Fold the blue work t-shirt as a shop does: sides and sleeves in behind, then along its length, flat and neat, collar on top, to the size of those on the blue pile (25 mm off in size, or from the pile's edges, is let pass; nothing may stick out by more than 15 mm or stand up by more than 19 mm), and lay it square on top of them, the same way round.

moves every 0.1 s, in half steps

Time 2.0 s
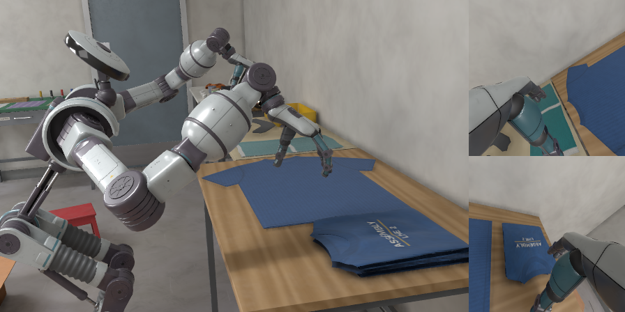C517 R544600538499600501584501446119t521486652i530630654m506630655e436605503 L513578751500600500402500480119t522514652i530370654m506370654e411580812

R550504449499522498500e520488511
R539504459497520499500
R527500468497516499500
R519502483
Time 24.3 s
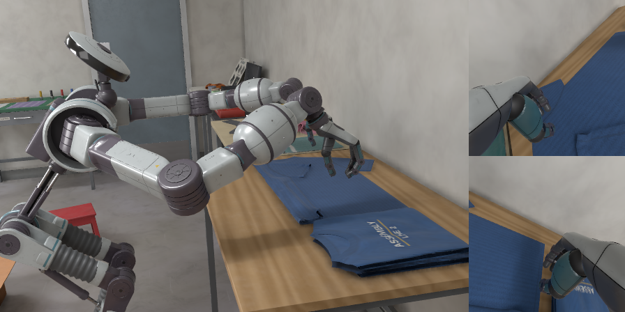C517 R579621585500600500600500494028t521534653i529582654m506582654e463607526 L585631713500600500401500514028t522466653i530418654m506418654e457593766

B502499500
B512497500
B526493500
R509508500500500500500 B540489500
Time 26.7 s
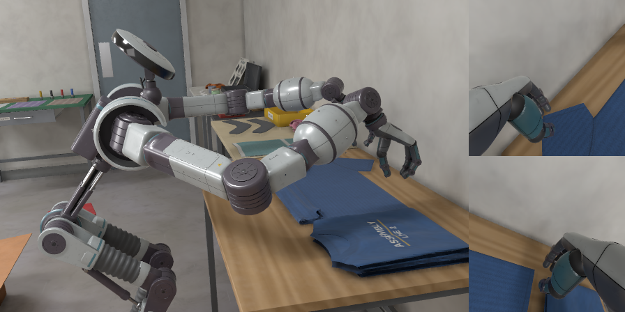C517 R621624583500600500600500495028t521534653i529582654m506582654e505608524 L628632710500600500401500515028t522466653i530418654m506418654e499594762

R515536513500496500500 L514524498
R517540514500494500500 L514526498500502500500
R517542514500494500500 L514526498
R514542511500496500500 L514528498500502500500
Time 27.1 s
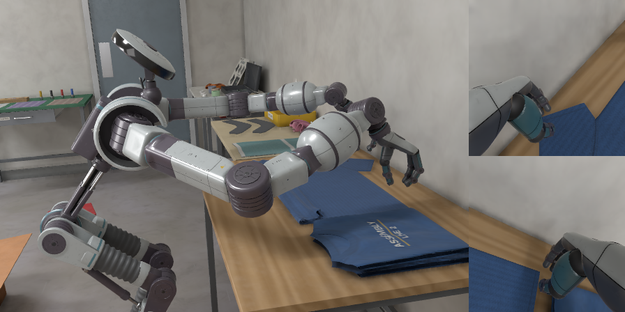C517 R625632586499600500600501499028t521534653i529582654m506582654e506611527 L631638709500600499401500516028t522466653i530418654m506418654e501596758

R511544510499496498500 L510528498
R510544509499494498500 L508530499502502499500
R508544508 L505530498
R507542506502496499500 L506528499
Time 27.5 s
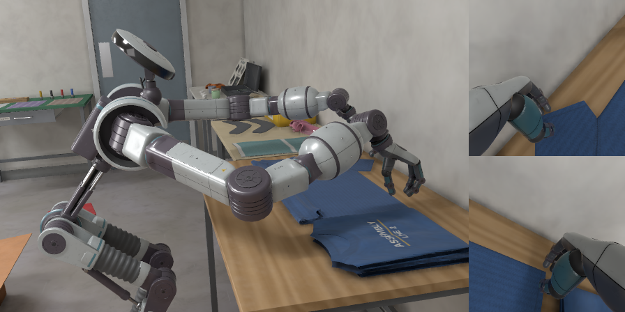C517 R627641588500600499600500502028t521534653i529582654m506582654e506614528 L633644709500600500402500518028t522466653i530418654m506418654e502599756

R507540506 L504526500
R503536503500500500500 L502524499
R503528503 L500520500e500504500
R501522502 L501516502
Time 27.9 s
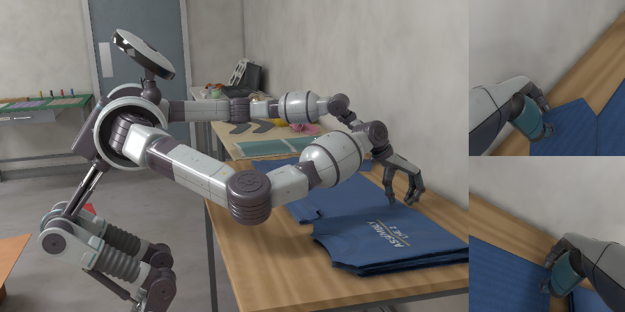C517 R628649589500600500600500503028t521534653i529582654m506582654e506617529 L634650709500600500402500518028t522466653i530418654m506418654e502602755

R500516500 L501510502
R499512498 L500510500
R501510497 L500508500
R500508500 L500508500
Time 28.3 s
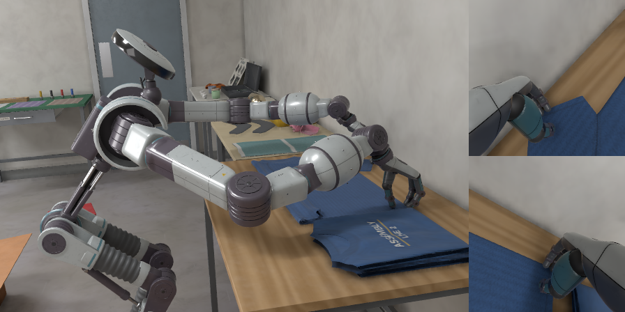C517 R628652589500600500600500503028t521534653i529582654m506582654e505618529 L634652709500600500402500518028t522466653i530418654m506418654e502602755

R500506500
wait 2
Lm500499500
Rt500501500i500499500m500499500 Lt500499500i500501500m500501500
R500506500t500504500i500496500m500495500 L498506501t500496500i500504500m500505500
R497506499 L496506502
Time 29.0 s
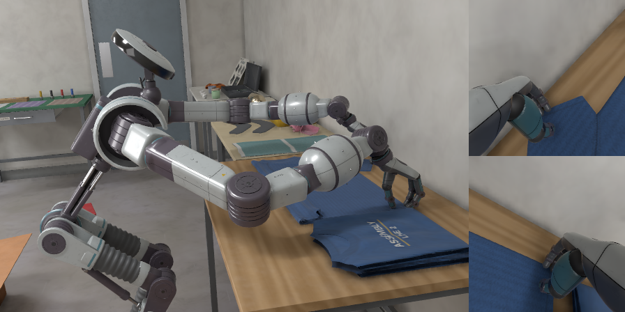C517 R628652589500600500600500503026t521534653i529581654m506581654e505618528 L634652709501600500402500518026t522466653i530419654m506419654e501603755

R496506500t500504500i500496500m500495500 L494506501t500496500i500504500m500505500
R496506500t500504500i500495500m500495500 L494506501t500496500i500504500m500505500
R496506500m500495500 Lt500496500i500504500m500505500
R494506501t500503500i500495500m500495500 L496506502t500497500i500505500m500505500
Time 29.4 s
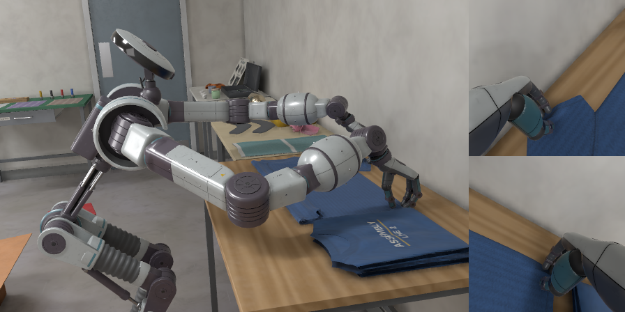C517 R627652589500600500600500503016t522539653i529575655m506574654e504618528 L633652709501600500402501518016t522461653i530424654m506426654e501603756

R494506501t500504500i500495500m500495500 L494506501t500496500i500505500m500505500
R494506501i500495500m500495500 L494506501t500496500i500505500m500505500
R494506501t500503500i500495500m500495500 L494508501t500496500i500505500m500505500
R496506500t500503500i500494500m500495500 Lt500496500i500505500m500505500
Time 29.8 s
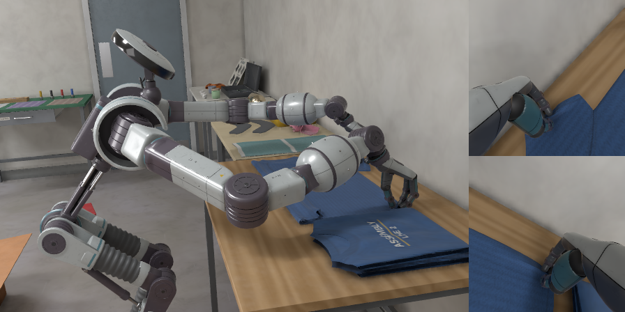C517 R626652589501600500600499503006t522543653i529570655m506569654e504619527 L631652709501600500402501518005t522456653i530429655m506432654e500603758

Rt500503500i500494500m500495500 L496506502t500496500i500505500m500505500
Rt500503501i500494500m500495500 Lt500496500i500505500m500505500
Rt500504500i500494499m500495500 Lt500496500i500506500m500505500
R500508500t500505500m500496500 Lt500495500i500506499
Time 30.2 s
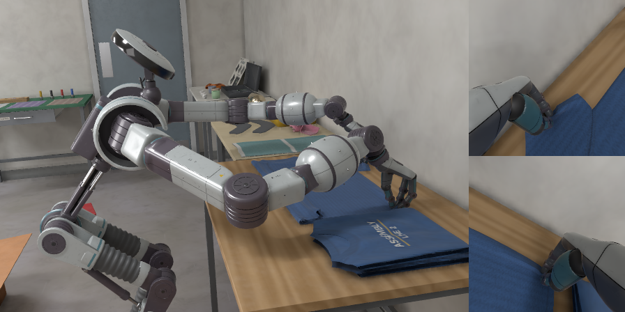C517 R625652589500600500600500503000t522546654i529565655m506563655e503618526 L631651709501600500402501518000t522453654i530434655m506437655e500603758

Rt500507500 L500508500t500494500i500506499
Rt500506498i500495498m500499499 Lt500495498
R500508500t500511496i500490497m500496498 Lt501489496i499510496m500504498
Rt501517494i499486495m500494497 Lt501483494i499514495m500506497
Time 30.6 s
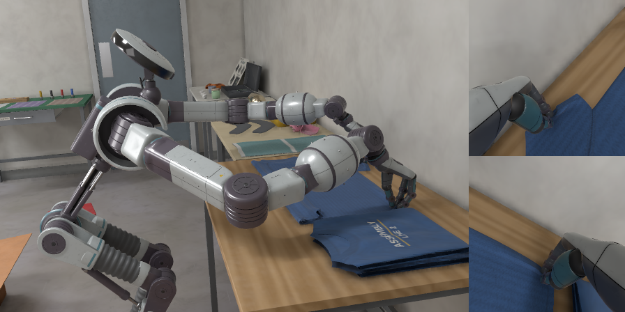C517 R625652589500600500600500503000t522547654i530564655m506562655e503619527 L631651709501600500402501518000t521454654i530435656m506439655e500603758

Rt501518494 Lt502481494i499514495
hold
Lm501504498
hold
hold
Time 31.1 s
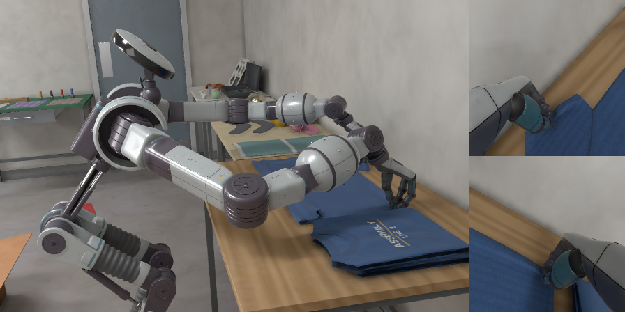C517 R625652589500600500600500503000t521548654i529563655m505561654e503619527 L631651709500600500402500518000t521454654i530436655m506440654e500603758

R499504498 L498498501
R499500498 L496488500
R499494498 L493474499500496500500
R497486499500498500500 L489462496
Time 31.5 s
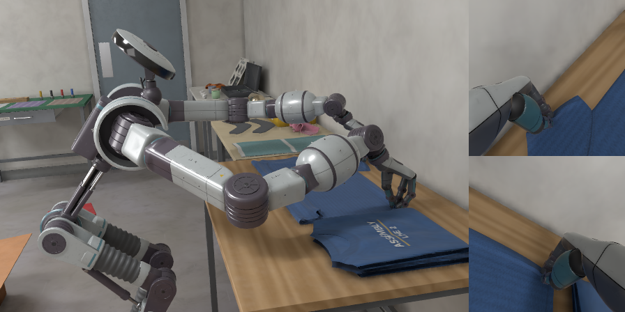C517 R625651589500600500600500503000t521548654i529563655m505560654e503618526 L630648709500600500401500516000t522454654i530436655m506440654e499602760

R495482498m501495498 L483454497500496500500e493474518
R495480498500498500500 L479454496500496500500e492472521
R493480499 L477456497500494500500
R493480499500498500500 L474458496500492500500
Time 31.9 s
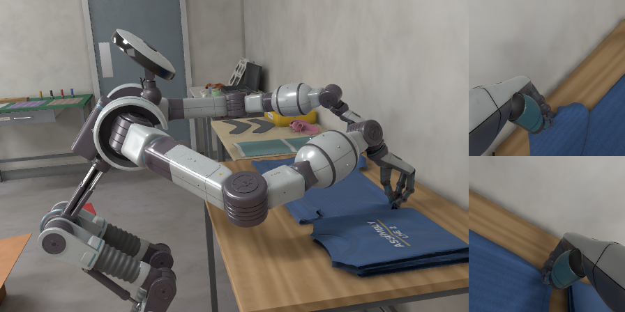C517 R624647589500600500600500504000t521548654i529563655m506560654e503617525 L625638708501600500401501512000t521454654i530436655m506440654e498597764

R491484500499496498500 L472462495499492498500
R490484498501496497500 L469462494499492498500
R486484498500496496500 L464462494499492498500
R486484498500496496500 L462462493499492498500
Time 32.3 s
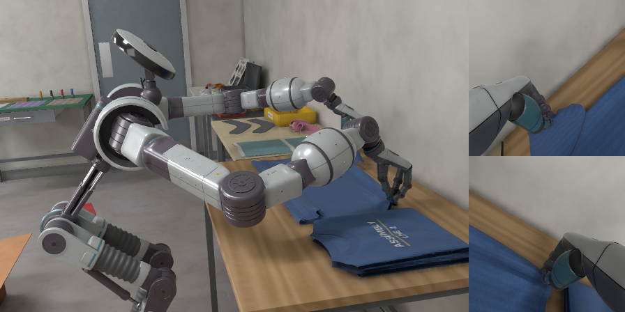C517 R621644588503600500600497508000t521548654i529563655m506560654e501616523 L618630707503600500400503506000t521454654i530436655m506440654e495594769

R486486498501496497500 L463468495499492498500e482482528
R487488499501496497500 L464474494499492498500
R488494499 L472482497499494498500
R493496499 L479488496
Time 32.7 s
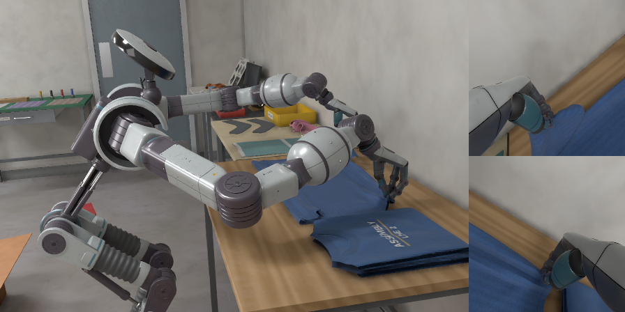C517 R619641588505600500599495510000t521548654i529563655m506560654e499615520 L611624706505600500400505501000t521454654i530436655m506440654e491591774

R497498499 L488494499500498500500
hold
hold
hold
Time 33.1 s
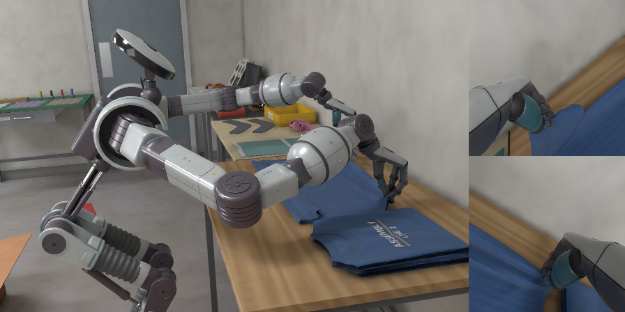C517 R618641588504600500599496510000t521548654i529563655m506560654e499615520 L610624706505600500400505500000t521454654i530436655m506440654e491591775

hold
R500500500499500498500
hold
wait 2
R497500499
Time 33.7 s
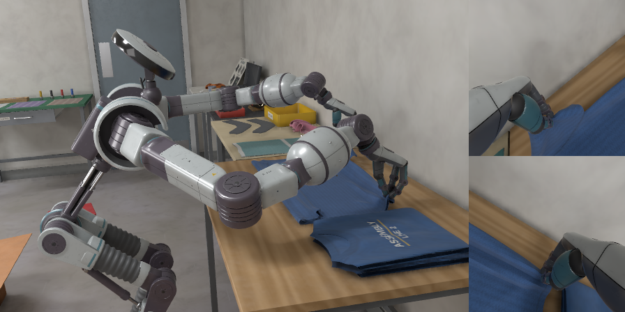C517 R618641588505600500599495510000t521548654i529563655m506560654e498615520 L610624706505600500400505500000t521454654i530436655m506440654e491591775

R495498498502498499500 L491496500502498499500
R493496499501498497500 L481492497501496497500
R486494498500498496500 L472486495500494496500
R479492498501496493500 L462486493500492496500
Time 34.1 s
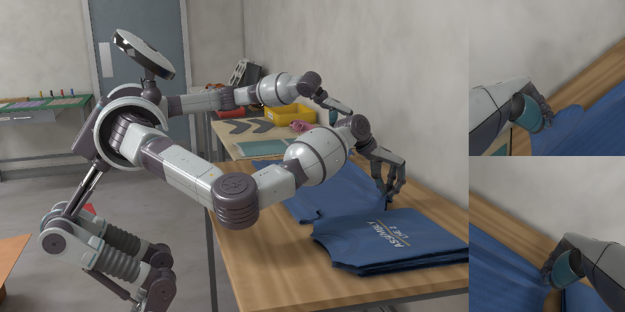C517 R616640587508600501599492511000t521548654i529563655m506560654e497615518 L606622705508600500400508497000t521454654i530436655m506440654e489591777

R479492496501496493500 L455484492501490493500
R479492496501494493500 L452486491501490493500e482492523
R478494494501494493500 L450490491501490493500e480490524
R480496494500496491500 L451492493499490494500
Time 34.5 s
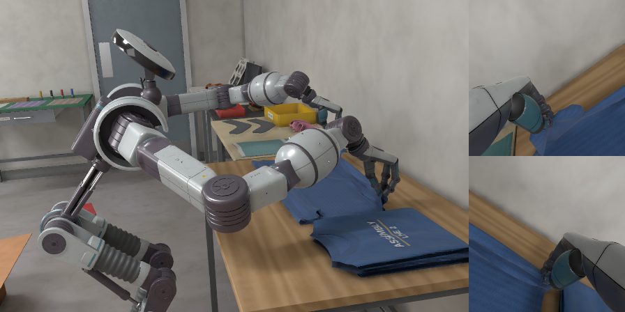C517 R612639586514599502598486515000t521548654i529563655m506560654e491614512 L596619703514599502402514489000t521454654i530436655m506440654e485590783

R481498496502496490500 L452494491499490494500
R481500497503496492500 L451498493502488495500
R481502497501496493500 L449502490504488494500
R483502497501496493500 L451506489503488492500e489500514
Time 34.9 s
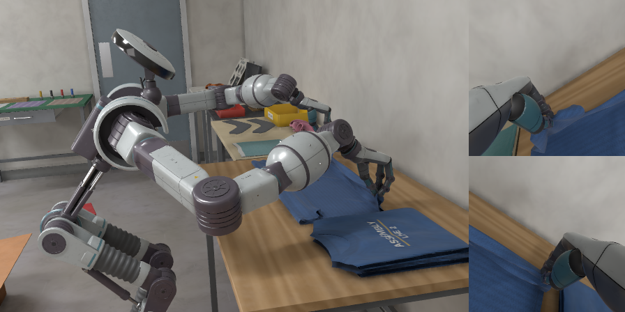C517 R608638586520598503596480518000t521548654i529563655m506560654e485613508 L585619701519598504404520481000t521454654i530436655m506440654e482591786

R485504496503496492500 L450510491502490490500e490502511
R485504496503496492500 L450512491503490492500e490506511
R484502498502496490500 L449518490503488492500e495510504
R486504498502496490500 L451520489503488492500e498510501
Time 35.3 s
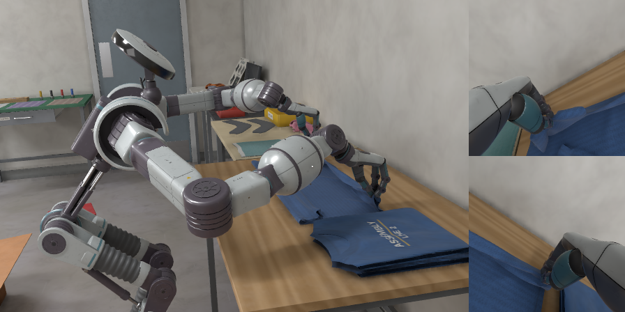C517 R605639585526596506594473520000t521548654i529563655m506560654e480612503 L575622699526596508407527474000t521454654i530436655m506440654e479592788

R486506498501496493500 L451524489503488492500e497514503
R486508498501496493500 L453524492503488492500e501514497
R486508498503496492500 L455528492505488491500e503516497
R486508498503494492500 L459528492505490491500e504516494
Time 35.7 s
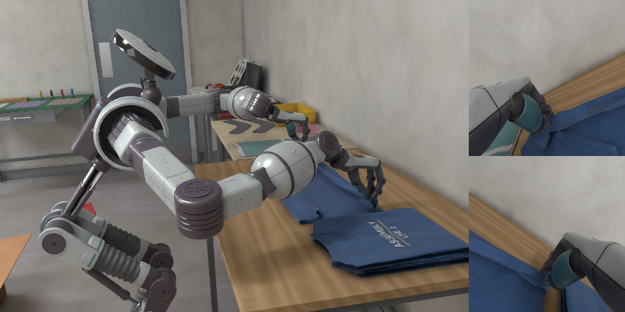C517 R602640585532595508592467522000t521548654i529563655m506560654e475611500 L565627697532594512412535467000t521453654i530436655m506440654e479595789

R487506495502496490500 L461526491503490492500e506514493
R485510496502496490500 L462530493504490494500
R485512496503496492500 L464532492504490494500
R488514497503496492500 L464536492504490494500
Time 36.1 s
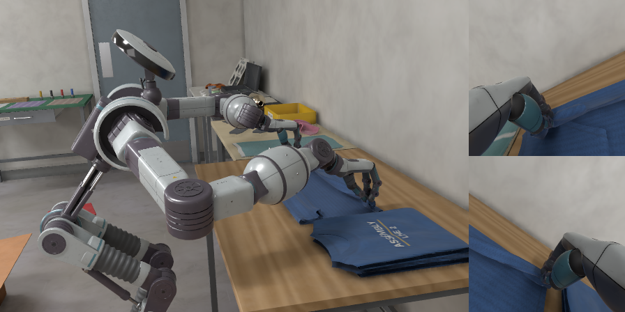C517 R599642584538592511589461524000t521548654i529562655m506560654e469610496 L557633696537591517417540461000t521453654i530436655m506440654e480599787

R488518497503496492500 L466540493504492494500
R485520496503496492500 L469542494504492494500
R486518498501496493500 L472540495505492496500e509520485
R488518497501496493500 L476536495505492496500e510520483
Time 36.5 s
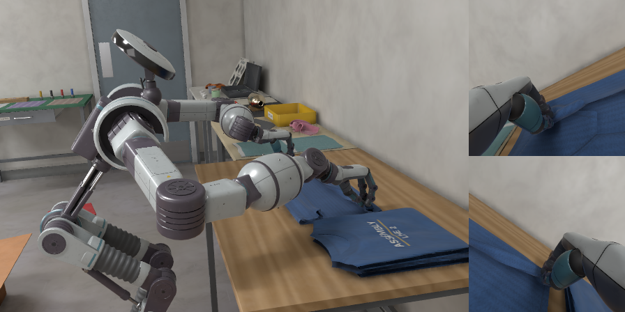C517 R597646584543590513586455527000t521548654i529562655m506560654e464608494 L551642695540589521421545458000t521453654i530436655m506440654e482605785

R492514497502498495500 L482530495503494497500e508516488
R495512498503498497500 L488524497501496497500
hold
R498500501 L497504499
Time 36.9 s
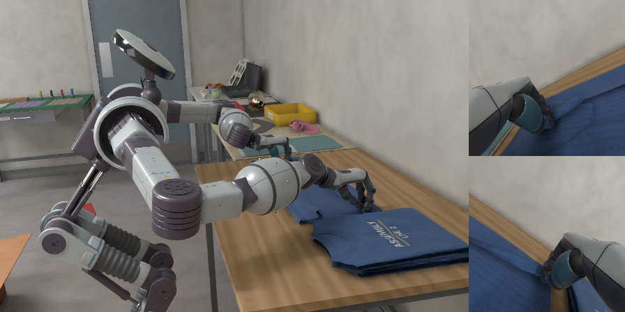C517 R596648583544588515584453527000t521548654i529562655m506560654e462608493 L549646694541588523423547456000t521453654i530436655m506440654e482608783

hold
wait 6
R497502499 L500502500
R496506500 L498506501
R495506498 L498508501499500503500
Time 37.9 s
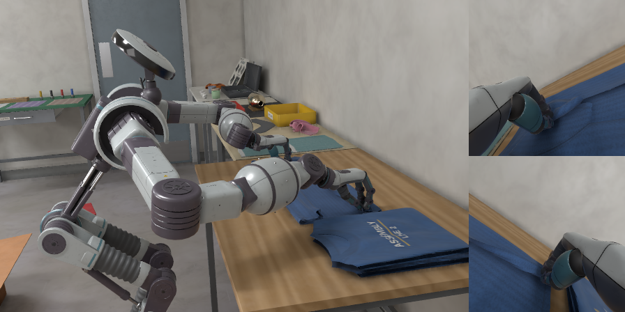C517 R595648583544588515584453527000t521548654i529562655m506560654e462607493 L548646694541588523423547456000t521453654i530436655m506440654e482609783

R495506498 L498506501
R493506499 L498506501
R494506501 L497506499
R497504499
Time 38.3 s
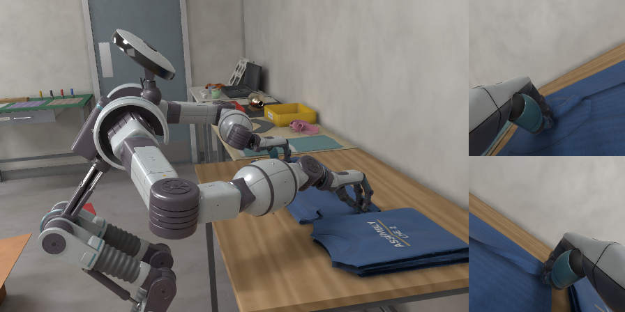C517 R594649583544588515584453527000t521548654i529562655m506560654e461607492 L548648694540589523423546456000t521453654i530436655m506440654e482610783

hold
hold
hold
hold
R495496498t502515495i500490496m501497498 L492494497497502503500t501483494i499512495m500503498
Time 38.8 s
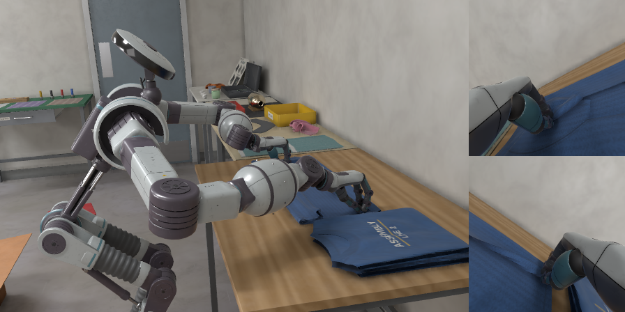C517 R594650583544588515584453527000t521548654i529562655m506560654e461607492 L548648694540589522422545456000t521453654i530436655m506440654e482610783

R489492496t501505497i501499499m500506499 L485490491496504506500t501493497i499501499m500494500
R487490495498500501500t500492499i501513501m500517500 L483488490497506508500t500506499i499488500m500482501
R487492495499500503500t500486500i500518501 L483492492497506508500t500512499i499484499m500484500
R485496496500500504500t501484501i500522501m500516501 L486496493495506509500t501514500i500480500m500485501e494490507
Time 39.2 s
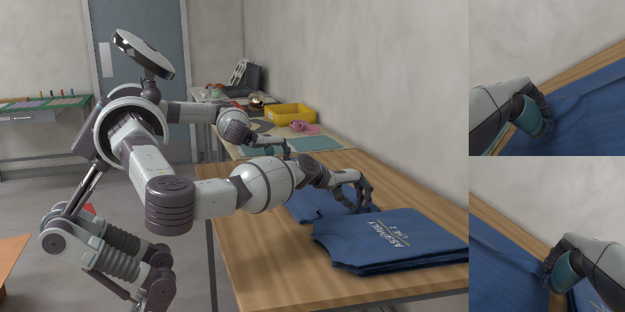C517 R591648582543589514585454527016t521540653i530576656m506575654e459604491 L544646692535592518418540458015t521461653i529426655m506425654e481609784

R485498496498500505500t500490501i500511499m500510500 L486498493495506509500t500509500i500487499m500491500
R485498496t500497500i500503499m500506500 L487496495497504508500i500495500
R483498497498500505500 L487498495497504508500
R482498495 L489496494495506509500
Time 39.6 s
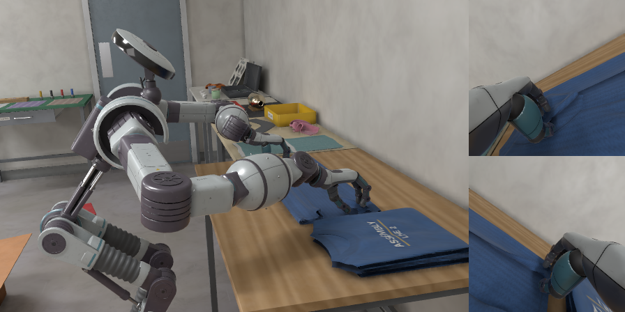C517 R587647581540591513586458528028t521534653i530582655m506582654e457601490 L541645690530594514415534460028t521466653i529418654m506418654e480608785

R484496494500500504500 L489498494496506511500
R485498496500500504500 L489496496495504509500
R485498496498500505500 L491496495497504508500
R487498495498500505500 L491496495497506508500
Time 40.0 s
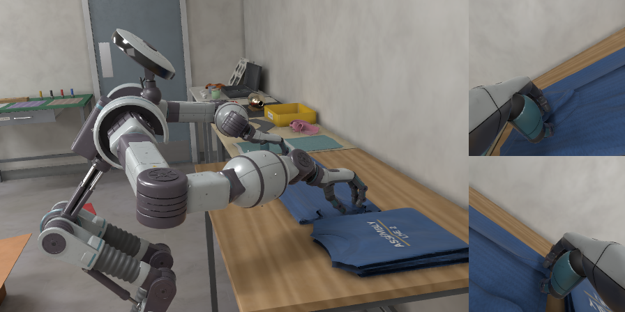C517 R584647580538592512588461528028t521534653i530582655m506582654e455599489 L539645689525596511411527463028t521467653i529418654m506418654e479608786

R488496497498500505500 L490496493497506508500
R489496500498500505500 L493494494497506508500
R491494500498500505500 L493494494497508508500
R493492499498500505500 L493492494497508508500
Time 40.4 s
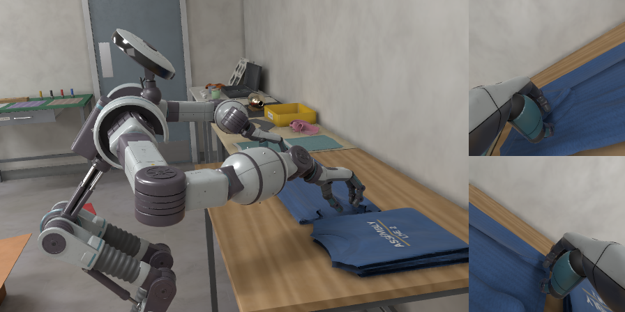C517 R581646579534593511589464528028t521534653i530582655m506582654e454597488 L537644688519598507408521467028t521467653i529418654m506418654e478607787

R493490499500500504500 L492490492499508507500
R493490499498500505500 L495488493499508507500
R493488499498500505500 L495488493496508506500e497486503
R493486499498500505500 L495488493496508506500
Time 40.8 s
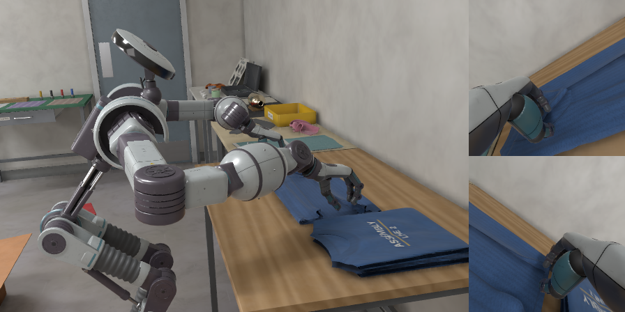C517 R580644579531595510590468529028t521534653i530582655m506582654e454596488 L535641686515599505405516472028t521467653i529418654m506418654e478605788

R493486499499500507500 L495488493499508507500
R495484498499500507500 L495486493499508507500
R497484499498500505500 L498484495499508507500
R497482499498500505500 L498484495497508508500
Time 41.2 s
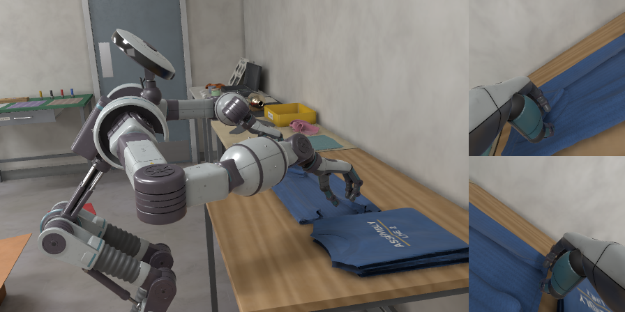C517 R579640579527596508591472529028t521534653i530582655m506582654e455596488 L534638685510599503403510478028t521467653i529418654m506418654e478603789

R496480500498500505500 L498484495497508508500
R497478499498500505500 L498484495498506505500
R498480501500500504500 L499484494498506505500
L500490496
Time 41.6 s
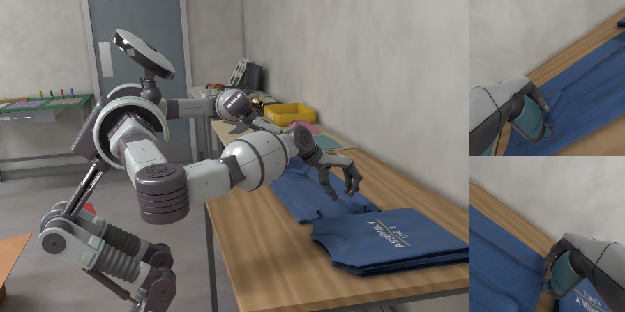C517 R578636579523597508592475529028t521534653i530582655m506582654e456596489 L534635683506600501402506483028t521467653i529418654m506418654e478601789

R500498500 L499496498499502503500
hold
hold
R505498502499500503500t500503500i500497500m500499500 L507500506500498500500t500498500i500501500m500502500
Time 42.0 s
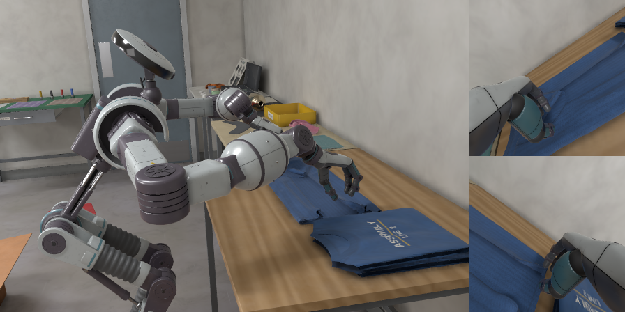C517 R578636579523597508592476529028t521534653i530582655m506582654e456596489 L533635683505600501402505483028t521467653i529418654m506418654e478601789

R512496503498502505500t500506500i500494500m500495500 L514502511500496500500t500495500i500505500m500505500
R522496506497502508500 L521502517499492503500e497494503
R528496505497502508500m500495500 L525502522499490503500t500498500i500501500m500501500e497492503
R533496505498504510500t500503499i500497499m500499500 L529500526500488504500t501493498i500504499m500502499
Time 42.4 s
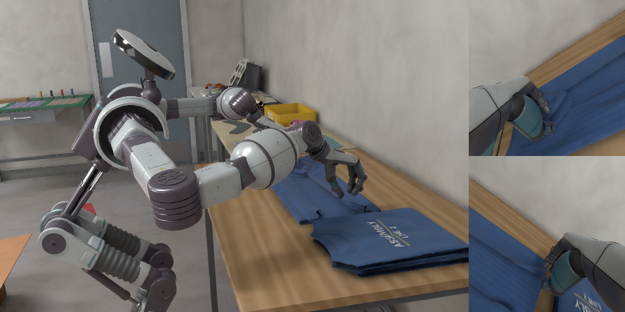C517 R583635579518598506594482528017t521539653i530576655m506577654e462601492 L538635687503600501403503477020t521462653i529422654m506422654e477600790

R534496507496506511500t500500501i500499500m500499500 L532502527500488504500t500499500i500501500m500501500
R533498511496504511500t500500501 L534502528499488503500t500497499i500503499
R533498511497504512500t500499500i500501500 L534504528499486503500t500494499i500505499m500503500
R535498509497504512500 L534504528500486504500t500502501i500499501m500499501
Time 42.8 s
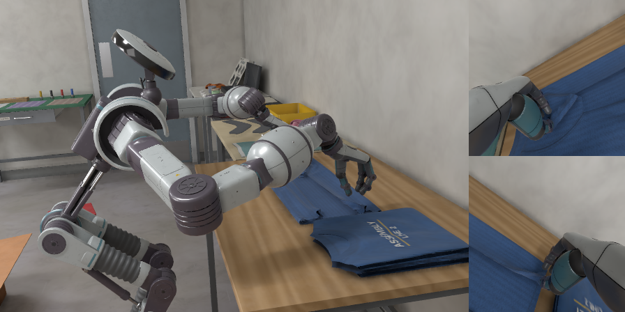C517 R589635581509600503596491525016t521540653i530576655m506577654e473608498 L545635694500600500405500467011t522457652i529426653m506424654e476601791

R534500507496504511500 L534504528500488504500t500500501i500500501m500501500
R536504508497504508500 L534506528499488503500t499505501i500497501m500498500e497496503
R539508509496504506500 L537508529500488500500e497496503
R539516509498504505500 L540510530499488498500t500502500e498500501
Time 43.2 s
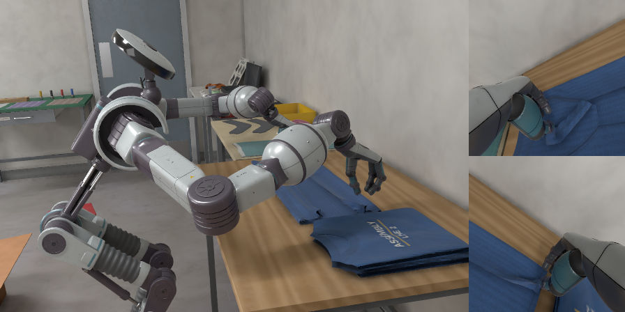C517 R597636583502600501597498523017t521539653i530576654m506577654e483612506 L553637700498600499409498459017t521461653i529424655m506423654e476600791

R537522510498504505500 L542514530499490498500
R531524506498504505500 L537516525500490500500
R522526506498502505500 L531518521500490500500
R512530501 L519522513501492497500
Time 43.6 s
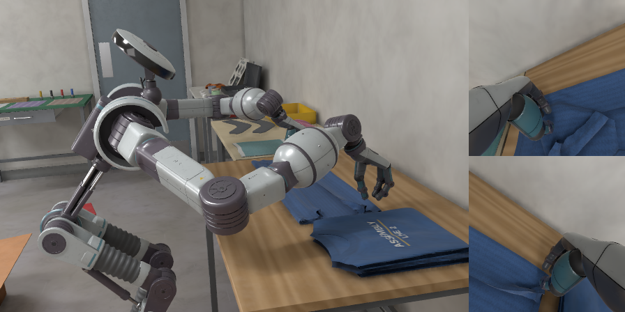C517 R603642584498600500598502521017t521539653i530576654m506577654e489615511 L560641705498600499412497452018t521461653i529423655m506423654e477602790

R503532501 L507526506501494497500
R497532499 L500530500
R497530497 L499532498500498500500e498510501
R497526497 L497530499
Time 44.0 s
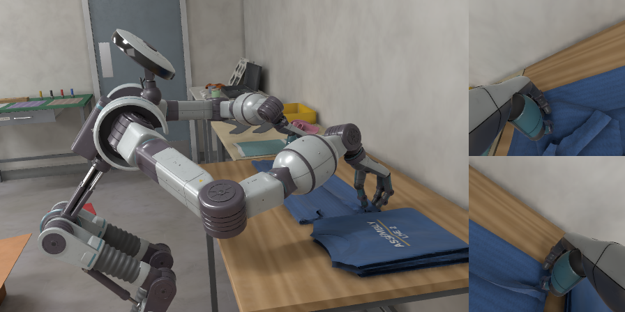C517 R603648584498600499598502521017t521539653i530576654m506577654e488617511 L561647705498600499413498450018t521461653i529423655m506423654e476605790

R497520499 L498524501
R498514501 L498516501
R498510501t500502500i500499500m500499500 L500510500
R500508500t501505499i500497499m500498499 L500508500
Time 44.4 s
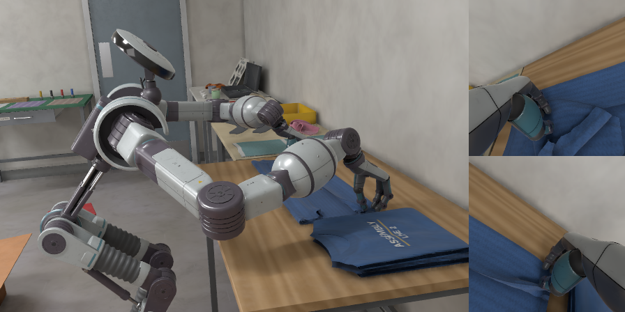C517 R602651584498600500598502521015t521540653i530576654m506576654e487618511 L560650706499600499413498450018t521461653i529423655m506423654e476607790

R500510500t501508498i500495499m500497499 L500510500
Li501499500
Rt500503499i500499500
Rt500500501
Rt500498501i500502501m500501501 Lm500500501
Rt500497501i500502501m500502501 Lt500503501i500496500m500497501
